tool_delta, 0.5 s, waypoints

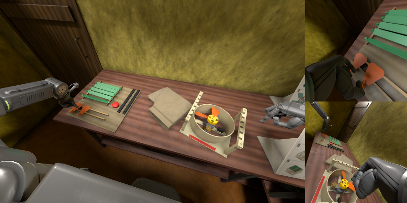R 397 330 198, -26 95 16, -50 -27 82, 0, tips 18 37 68, 14 40 105, 5 37 63, -9 34 55, -19 32 50. L -487 536 421, 28 95 -16, 82 -33 -48, 15, tips 14 -20 91, 14 -58 92, 6 -37 62, -8 -34 55, -18 -33 50. Base. Head 14 49. Camera 1413, 0 75 66, 100 0 0

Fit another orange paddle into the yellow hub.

R500500500500500500500t500500501i500500500m500500500r500500501l500500501 L464430503496507481501t500500500i500499500m500500500r500500500l500500500 B500500500
